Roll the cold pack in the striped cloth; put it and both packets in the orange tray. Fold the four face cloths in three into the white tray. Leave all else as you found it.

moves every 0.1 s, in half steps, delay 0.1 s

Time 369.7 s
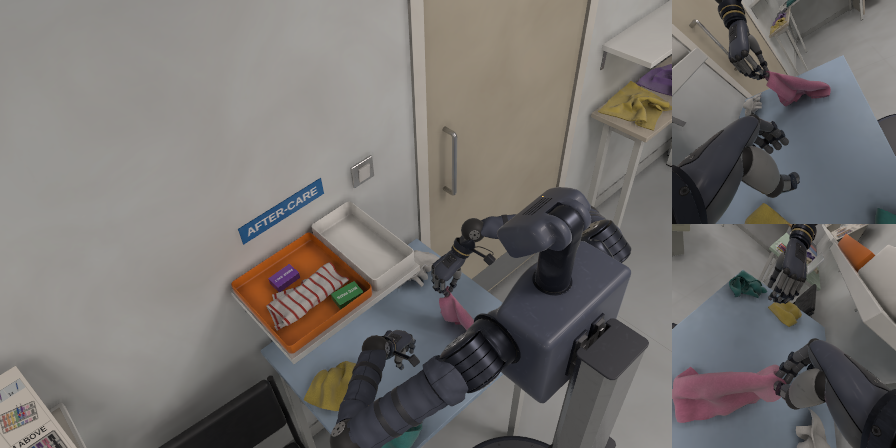C545 R540897552501600499413500452002t517540623i521557625m504556624r488552622l473555610e639839560 L503902497507600500451504413044t515483624i521424625m504423625r487422622l472421609e467832403

R464552534 L527518514502516504500
R464552536 L527518514502516504500i500499500l500499500
R462550538 L527518514502516502500
R461548540 L527518514502516502500
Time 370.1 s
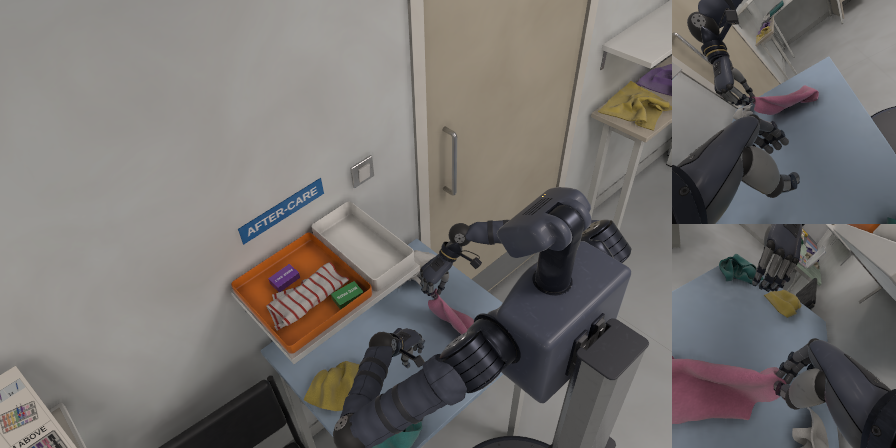C545 R531908560500600500413500451002t517540623i521557625m504556624r488552622l473555610e628843558 L509906500504600501440503420045t515483624i521423625m504423625r487422622l472421609e469837408

R461546542 L527520514502516502500
R461544542 L527520514502514502500
R465540540 L525520514500512502500
R470534536 L523516511500510502500
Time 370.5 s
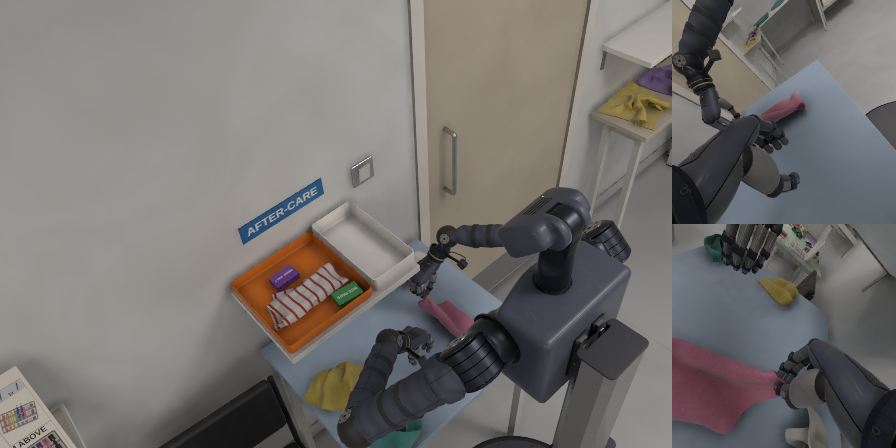C545 R523919568500600500413500451002t517540623i521557625m504556624r488552622l473555610e613846555 L515911503503600501432503427045t515483624i521423625m504423625r487422622l472420609e471841414

R478524527 L515510509502508502500
R487514515 L510506505
L506504502500502500500
hold
